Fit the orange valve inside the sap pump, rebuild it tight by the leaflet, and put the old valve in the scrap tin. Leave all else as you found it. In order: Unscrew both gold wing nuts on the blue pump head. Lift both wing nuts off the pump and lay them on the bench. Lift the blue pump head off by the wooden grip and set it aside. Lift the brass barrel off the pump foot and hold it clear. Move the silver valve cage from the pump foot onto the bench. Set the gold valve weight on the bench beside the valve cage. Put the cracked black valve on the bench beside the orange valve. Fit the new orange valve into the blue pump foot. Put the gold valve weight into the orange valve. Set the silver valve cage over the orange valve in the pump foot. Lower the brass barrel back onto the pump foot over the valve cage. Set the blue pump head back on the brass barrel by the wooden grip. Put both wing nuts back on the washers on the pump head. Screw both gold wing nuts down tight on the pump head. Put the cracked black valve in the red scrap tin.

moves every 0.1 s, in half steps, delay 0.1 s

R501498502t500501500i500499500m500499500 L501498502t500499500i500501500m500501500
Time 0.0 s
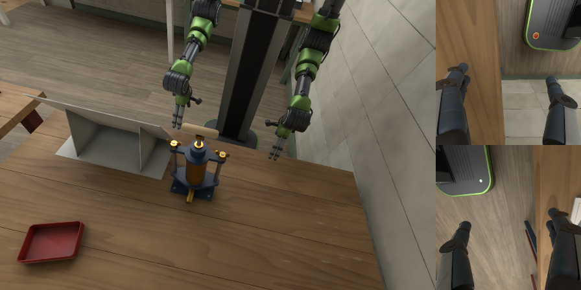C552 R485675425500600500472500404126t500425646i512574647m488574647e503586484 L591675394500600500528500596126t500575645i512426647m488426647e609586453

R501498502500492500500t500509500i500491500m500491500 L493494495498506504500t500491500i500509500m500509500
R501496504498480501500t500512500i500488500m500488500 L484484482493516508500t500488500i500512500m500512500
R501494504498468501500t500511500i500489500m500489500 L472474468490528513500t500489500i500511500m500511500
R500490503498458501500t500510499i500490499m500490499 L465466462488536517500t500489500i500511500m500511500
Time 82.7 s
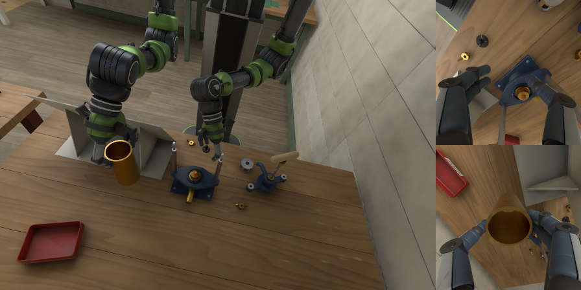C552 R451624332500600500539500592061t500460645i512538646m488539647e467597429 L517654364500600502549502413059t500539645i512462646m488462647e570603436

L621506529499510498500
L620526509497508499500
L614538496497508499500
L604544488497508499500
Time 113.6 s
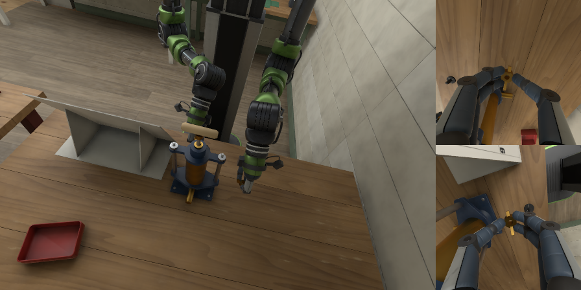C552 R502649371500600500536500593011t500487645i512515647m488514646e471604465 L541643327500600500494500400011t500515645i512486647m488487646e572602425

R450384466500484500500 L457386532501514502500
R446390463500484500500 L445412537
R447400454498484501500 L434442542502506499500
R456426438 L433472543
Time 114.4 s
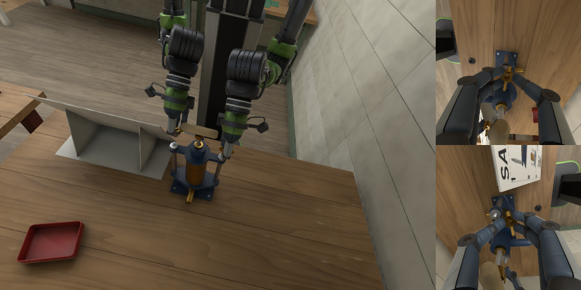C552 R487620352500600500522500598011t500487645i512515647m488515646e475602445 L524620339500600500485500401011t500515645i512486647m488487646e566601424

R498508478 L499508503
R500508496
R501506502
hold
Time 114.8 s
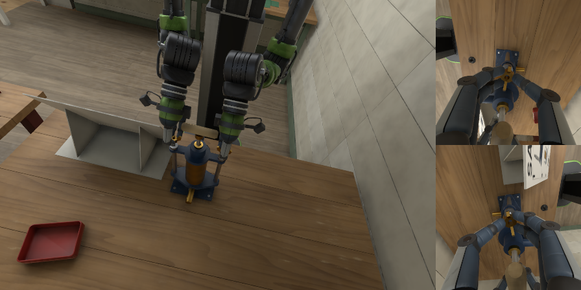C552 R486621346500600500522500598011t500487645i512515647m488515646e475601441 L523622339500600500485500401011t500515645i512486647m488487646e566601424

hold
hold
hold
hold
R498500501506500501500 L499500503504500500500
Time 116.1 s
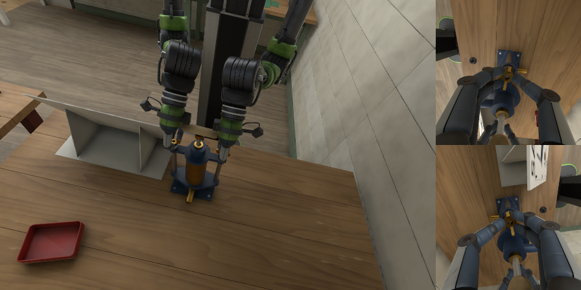C552 R486625346498600505522496597011t500486645i512515647m488514646e476600439 L523625339501600504485504401011t500515645i512486647m488487647e566601424

hold
L501498502
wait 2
R499500503t500504499i500496499m500497500 L501498502500500500500t500497499i500504499m500504499
Rt500499500i500499500m500499500 Lt500499500i500501500m500501500
Rt500498500i500502500m500502500 Lt500502500i500498500m500498500
Rt500497500i500503500m500503500 Lt500503500i500497500m500497500
Rt500497500i500504500m500505500 Lt500504500i500496500m500496500
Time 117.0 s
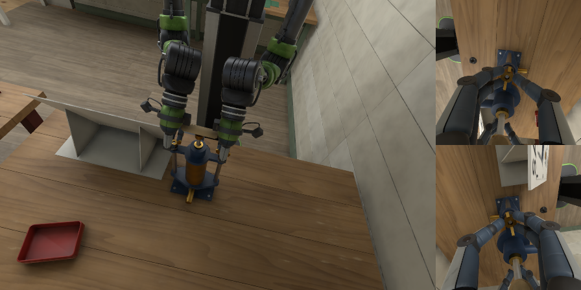C552 R486626346498600505522496597013t500485645i512516647m488515646e476600439 L523625339501600504485504401013t500516645i512485647m488486647e566601424

Rt500491500i500508500m500509500 Lt500508500i500492500m500490500
Rt500486500i500512500m500515500 Lt500513500i500487499m500483499
Rm500510500 Lm500487499
Lt500507500m500493500
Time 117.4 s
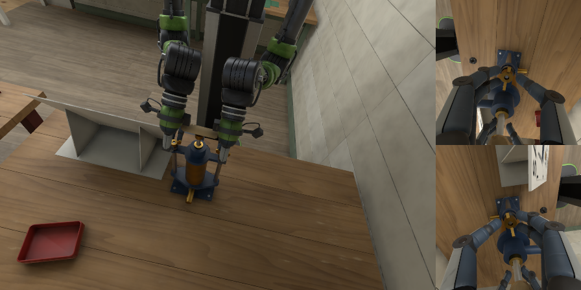C552 R486626346498600505522495597029t500477645i512523647m488524646e476600439 L523625339501600504485504401029t500524645i512477647m488478647e566601424

Li500497500
hold
hold
R494494509498504494500 L491496513500496507500
R482486524494510483500 L473488532501490516500
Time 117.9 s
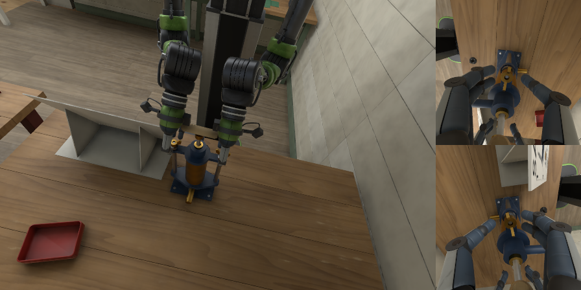C552 R486626346498600505522496597043t500470645i512529647m488529646e476600439 L523625339501600504485504401043t500530645i512470646m488470647e566601424

R475484549490514473500 L467486557501486523500
R475488576488516470500 L476488582500484526500
R502494584489514476500 L512494582501486523500
R542498573 L555498560
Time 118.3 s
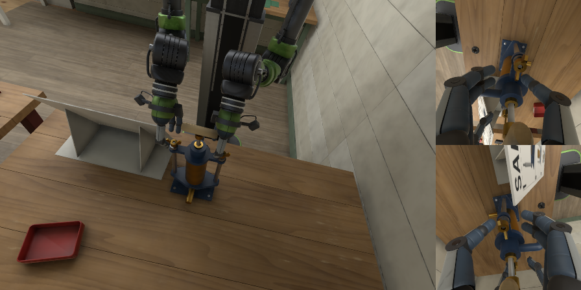C552 R483624352511599500528497596043t500469645i512530647m488529646e473603448 L518624347489599504492503400043t500531645i512470647m488471647e569602429

R573500532t500502500 L576500515
R580500480 L573500463
R553500438t500503500 L537502429t500498500
R505500416 L487502416
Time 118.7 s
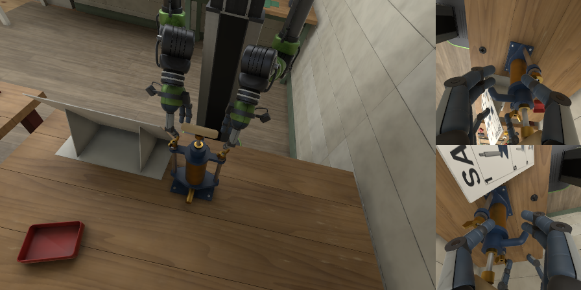C552 R491624359516599496532498595044t500469645i512530647m488530646e473604455 L527623352483598503495502400042t500530645i512470647m488471647e575604437

R455502434 L444502446
R418502476t500498501 L417500493t500503501
R422500531499500498500t500497501 L429498545
R451496576t500497501 L468496584t500503500
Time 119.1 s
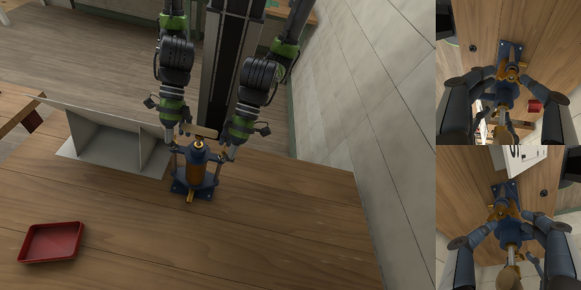C552 R488624348517599498531497595040t500472645i512530647m488530646e473602445 L523624341483598504495503400041t500529645i512470647m488471647e570602428

R503496586t500497500 L521496584t500501500
R555498567 L568498554
R581500519t500501499 L582500502t500497499
R579502464t500503499 L569502449
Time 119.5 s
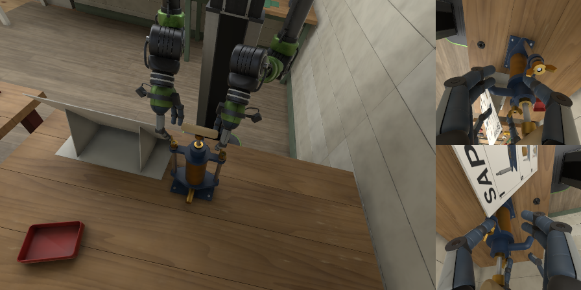C552 R485624360517598496532498595047t500466646i512530647m488530646e472604456 L521624354483599503495502400046t500534646i512470647m488471647e574604436

R541502426t500503499 L526502422t500498500
R488500415t500502500 L470502420
R443500444 L431500456
R415500493 L416500509
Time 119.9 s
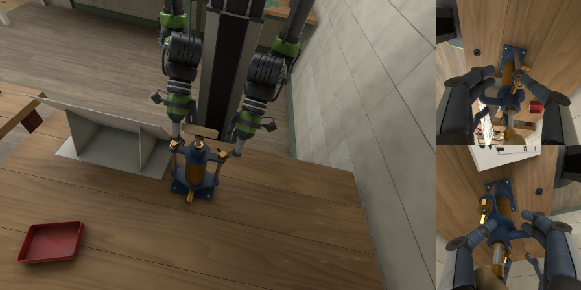C552 R492624349517599497532497595041t500471645i512530647m488530646e474602445 L527624342483598504495503400041t500529645i512470647m488471647e571602428

R428498546t500498500 L439498560t500502500
R466498584 L483496589t500502500
R519498585t500499500 L536496579
R566498555 L577498539t500498500
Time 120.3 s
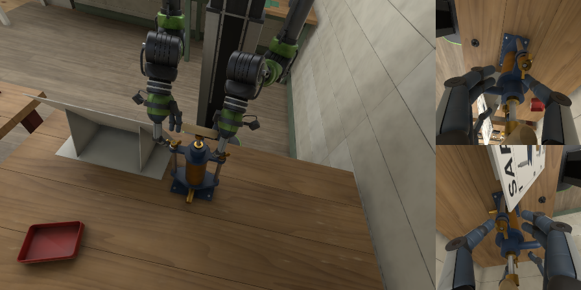C552 R482624356517598497531498595045t500468645i512530647m488530646e472604455 L518624350483599503495502400046t500533646i512470647m488471647e573603435

R582500502t500502500 L581502486
R571500447 L557504437t500497499
R528502421t500502500 L509502418
R473500420 L456502428t500501500
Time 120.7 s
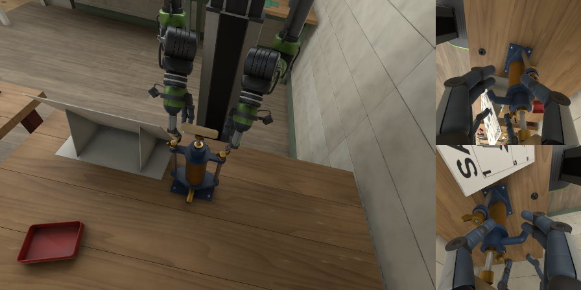C552 R494624356517599497532498595042t500471645i512530647m488530646e474603450 L529624348483598503495503400041t500528645i512470647m488471647e574603433

R433502458 L425500472
R416500509t500498500 L417498527t500503501
R438498559t500497500 L450496570t500503501
R482496587 L500496590
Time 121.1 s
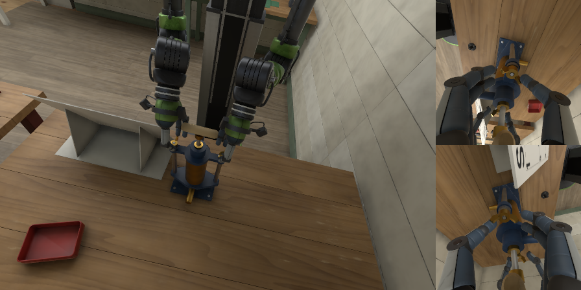C552 R486625348517598497531497595042t500471645i512530647m488530646e473602446 L520625342483598504495503400042t500530645i512470647m488471647e570602428

R533498578 L549498569
R575500542t500501500 L582500524
R581500489t500502500 L576502470
R560500438t500503500 L546502428t500498499
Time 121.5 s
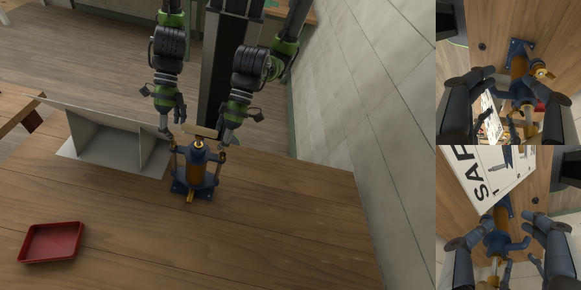C552 R487625361517598496532498595046t500467645i512530647m488530646e472604457 L523624354483599503495502400045t500533646i512470647m488471647e575604437

R512500419 L495502418
R458502427 L446502437t500501500
R426502469 L422500486
R422500523 L429498541t500503501
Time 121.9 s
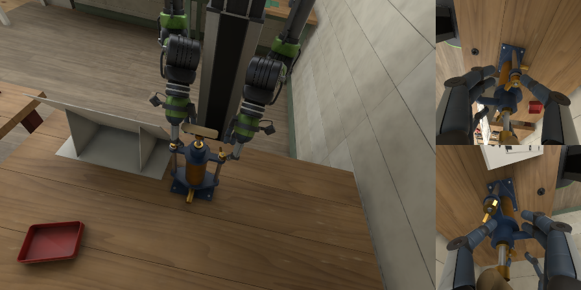C552 R492625349517599497531497595041t500472645i512530647m488530646e474602447 L527625342483598504495503400041t500529645i512470647m488471647e572603430

R450498563t500497501 L464496573
R494496575 L508496576
R528498558 L537498550
R543500530 L548500519t500497499
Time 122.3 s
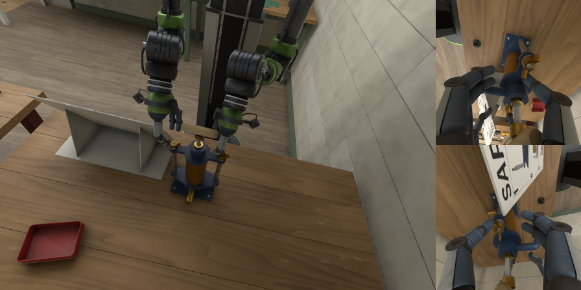C552 R483625357517598497531498595047t500466646i512530647m488530646e472604455 L519625351483599503495502400047t500535646i512470647m488471647e573603435

R538500507t500505499 L539502499t500495499
R529500501t500508499 Lt500494499
Rt500509498 L524502497t500494499
Rt500510498
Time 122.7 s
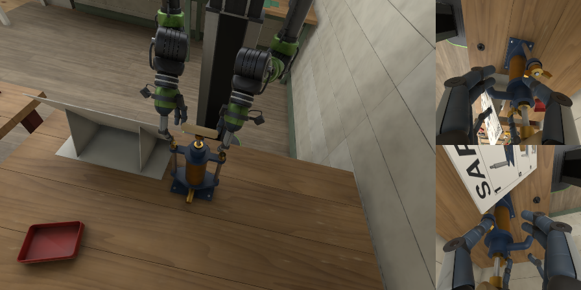C552 R485625359517599496533498594049t500463646i512530647m488530646e472604456 L522625352483598504493502400045t500533646i512470647m488471647e574604436

Rt500511498 Lt500496499
Rt500512498 Lt500496499
Rt500513498
R517500501t500502500i500491500m500492500 L516500502
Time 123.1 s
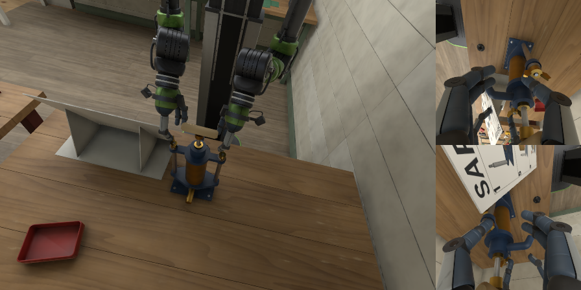C552 R486625359516599496534498594048t500464646i512530647m488530646e472604456 L522625352482598504493502400044t500531645i512470647m488471647e574604436

R508498502t500499500i500488500m500488500 L508500505t500496499
R499496503t500501500i500499500m500499500 L500498507
R491490501t500505499i500502499m500502499 L491492508t500495499
R494486513500498500500t500513498i500498498m500499498 L492476505
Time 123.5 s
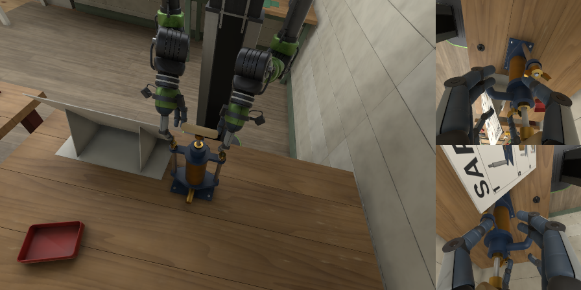C552 R486625359516599497533498594041t500464646i512521647m488522647e472604456 L522625352483598504493502400045t500532645i512470647m488471647e574604436

R512484537501504502500t500514498i500494498m500495499 L497452499t500494499
R533498567500510504500t500512498 L512444490499490498500
R552518590502516506500m500496500 L531454478500478493500t500501501
R557546597504520510500t500506499i500496500m500496500 L554470466501464490500t500503501
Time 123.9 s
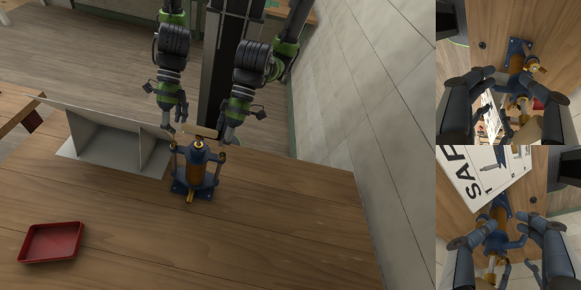C552 R487623363516599497535497594028t500475644i512520645m488521645e472604459 L522619352483599503496502400039t500527644i512470647m488471647e572603433

R555572590504522510500i500496500m500496500 L571482455501458487500t500504501
R551594576505522508500t500500502i500499502m500499501 L580488451500456486500
R551606562505522508500t500500502 L584490449502456485500
R553612547505522508500t500500502 L580492451502458485500
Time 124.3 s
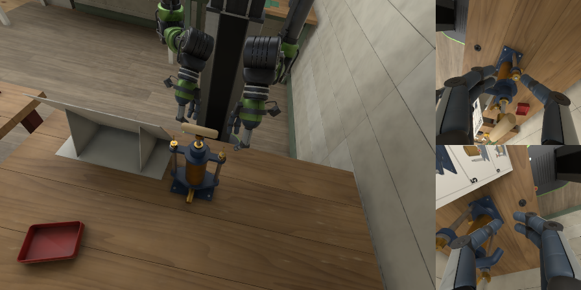C552 R496634379510599497547498588019t500480643i512516645m488517646e468604472 L532615345489599501518503402042t500530645i512470647m488471647e570602428

R557612530504520510500t500499500 L575494454501462487500
R558608517503520508500t500503499i500497499m500497499 L565494461500466488500
R556600509503518508500t500501500i500499499m500500501 L557494466501470490500
R549588506502516506500t500504500i500497499m500498500 L543494475500478493500
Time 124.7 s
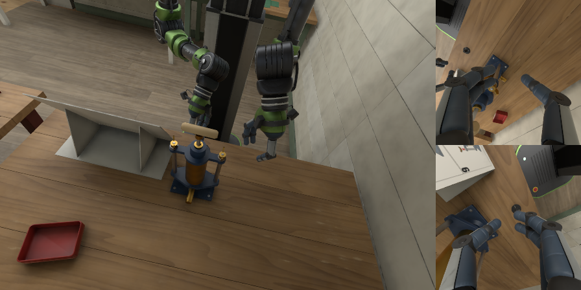C552 R505653385504600499557499582021t500479645i512517647m488518646e466604472 L545614337496600500540502408043t500530646i512470647m488471647e569601422

R541574505502512506500t500506499i500496499m500496499 L525496487500488496500
R531554504502510503500t500500501i500502501m500501500
R518530503i500503501
R509514504t500497501m500503501
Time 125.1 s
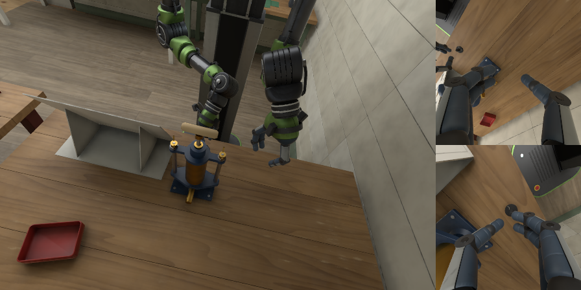C552 R513667386500600500564500577013t500484644i512514646m488515646e470604466 L551613333499600500549501413043t500530646i512470647m488471647e569600419

hold
hold
hold
hold
hold
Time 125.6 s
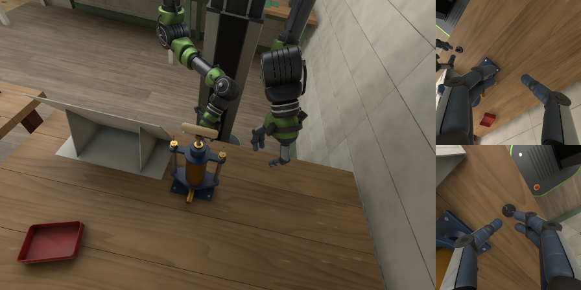C552 R514669386500600500565500576019t500481645i512517647m488518647e471604465 L551613333500600500549500413043t500530646i512470647m488471647e569600419

R502516499
R503534498
R503546498
R502548499
R500542500
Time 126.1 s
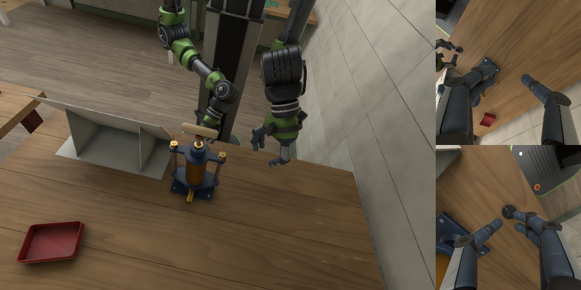C552 R514673385500600500565500576019t500481645i512517647m488518647e471604464 L551613333500600500549500413043t500530646i512470647m488471647e569600419

R498534501
R499520503
hold
hold
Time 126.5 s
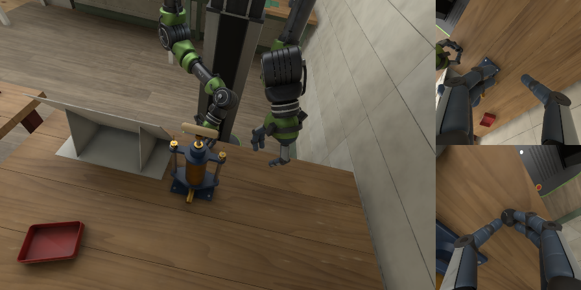C552 R514680385500600500565500576019t500481645i512517647m488518647e472604463 L551613333500600500549500413043t500530646i512470647m488471647e569600419

hold
Rt500504500i500496500m500496500
Rt500505500i500495500m500495500
Rt500505500i500495500m500495500
Rt500505500i500495500m500495500
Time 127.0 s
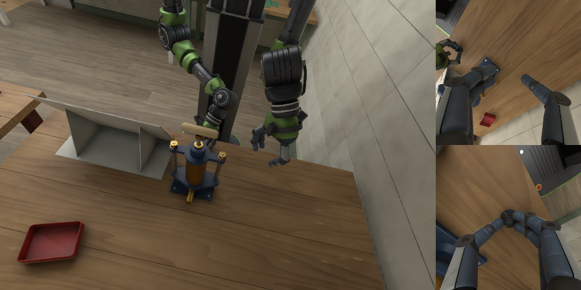C552 R514680385500600500565500576014t500484645i512515647m488515647e472604463 L551613333500600500549500413043t500530646i512470647m488471647e569600419

Rt500505500i500495500m500495500
Rt500505500i500495500m500495500
Rt500505500i500494500m500495500
Rt500500499i500499500m500494500
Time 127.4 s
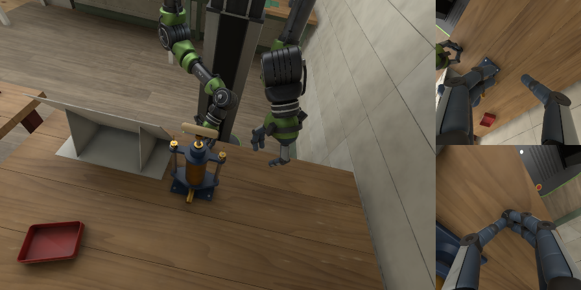C552 R514680385500600500565500576004t500489646i512510647m488510647e472604463 L551613333500600500549500413043t500530646i512470647m488471647e569600419

Rt500503499i500497499m500498499
Rt500504498i500497498m500498498
R500494500t500505498i500496498m500498498
R500468500
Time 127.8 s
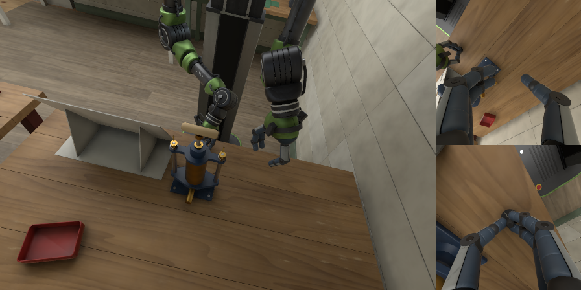C552 R514680385500600500565500576002t500490646i512509647m488508647e472604463 L551613333500600500549500413043t500530646i512470647m488471647e569600419

R496436498
R486406490
R474386478500502500500
R464378466500504500500
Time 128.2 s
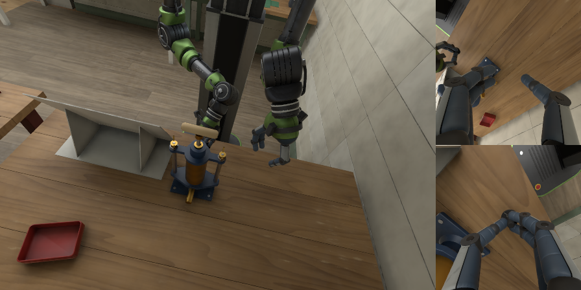C552 R514671384500600500565500576001t500491645i512509647m488508646e471604464 L551613333500600500549500413043t500530646i512470647m488471647e569600419

R456378457
R451380453500504500500
R448380452500504500500
R448378452502504499500
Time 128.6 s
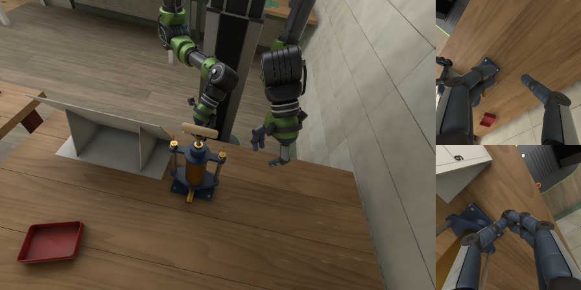C552 R507651378501600500566500575001t500491645i512508647m488508646e472604463 L551613333500600500549500413043t500530646i512470647m488471647e569600419

R449380454503504501500
R451380453501504502500
R451380453501504502500
R450380451500504500500
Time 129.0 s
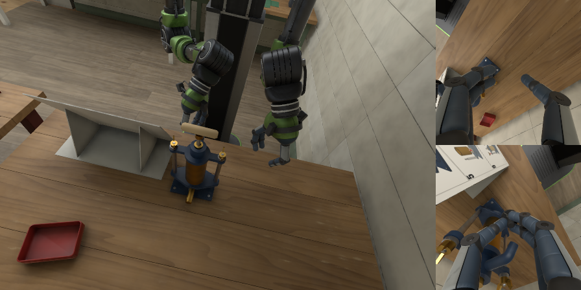C552 R498630369501600501568498573001t500491645i512508647m488508646e475603455 L551613333500600500549500413043t500530646i512470647m488471647e569600419

R450380451500504500500
R450380451500504500500
R448380452500504500500
R442388450500506500500
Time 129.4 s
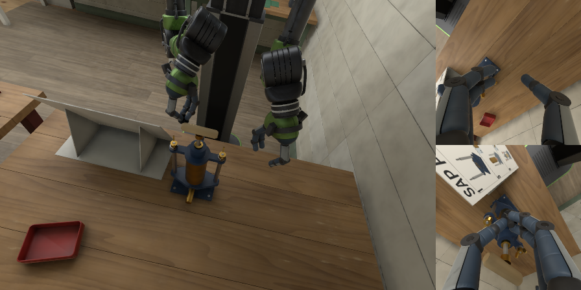C552 R490610360502600501570498572001t500491645i512508647m488508646e479601441 L551613333500600500549500413043t500530646i512470647m488471647e569600419

R434408445
R426464443503506501500
R421524444
R420574449502504499500
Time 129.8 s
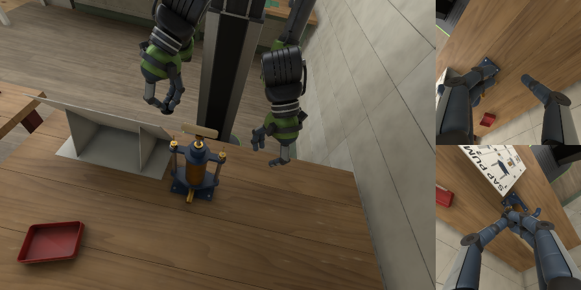C552 R479594351502600501572498569001t500491645i512508647m488508646e478595426 L551613333500600500549500413043t500530646i512470647m488471647e569600419

R422596452500504500500
R424606456
R427610456497504499500
R430610457497504499500
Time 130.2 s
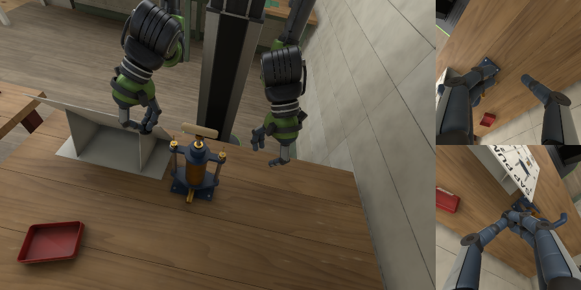C552 R466608342502600503573496568001t500491645i512508647m488508646e473596426 L551613333500600500549500413043t500530646i512470647m488471647e569600419

R430610457497506499500
R430610457
R430608457498504501500
R435600461498504501500
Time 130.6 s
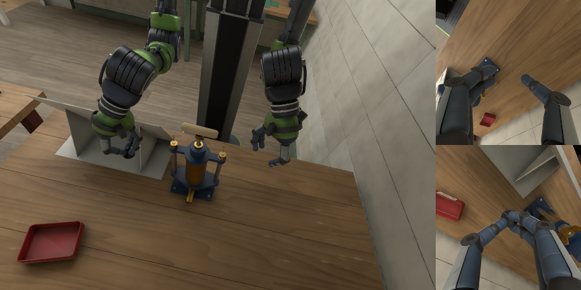C552 R453627334503600503575495566001t500491645i512508647m488508646e469596426 L551613333500600500549500413043t500530646i512470647m488471647e569600419

R441590464
R451576472497504499500
R462562477
R474540486
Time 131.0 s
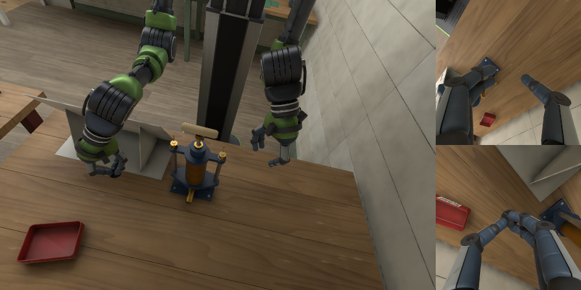C552 R442644327503600503577495564001t500491645i512508647m488508646e465593421 L551613333500600500549500413043t500530646i512470647m488471647e569600419

hold
R496506498
R501502502500500500500
R501500502
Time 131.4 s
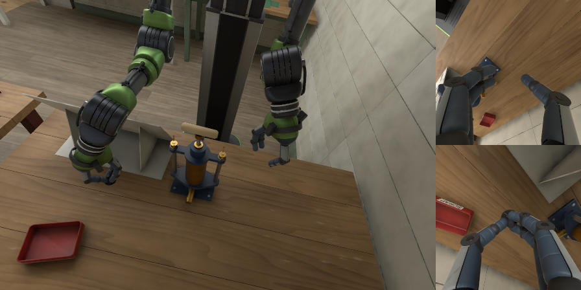C552 R439648325504600503577496564001t500491645i512508647m488508646e464593421 L551613333500600500549500413043t500530646i512470647m488471647e569600419

hold
hold
B503499500
B510497500
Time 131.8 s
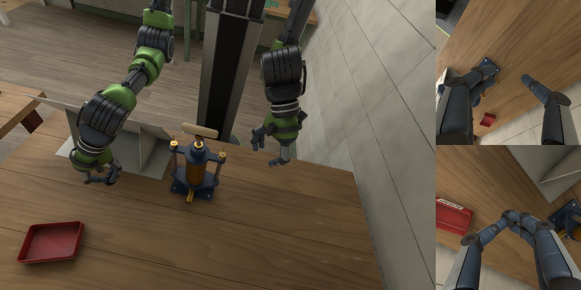C552 R439648325504600503577495564001t500491645i512508647m488508646e464593420 L551613333500600500549500413043t500530646i512470647m488471647e569600419

B521494500
B532491500
B540489499
B546487499
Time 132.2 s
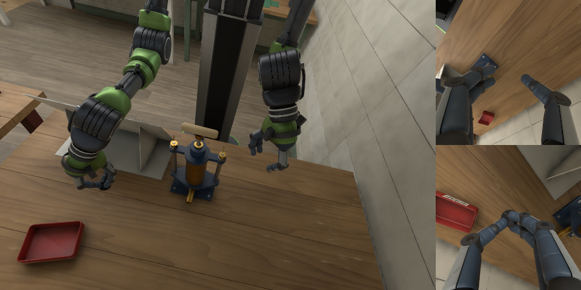C552 R435648316503600502577496564001t500491645i512508647m488508646e458592408 L547613325499600500549500413043t500530646i512470647m488471647e563600407

B549486499
B549486500
B545488500
B540489499
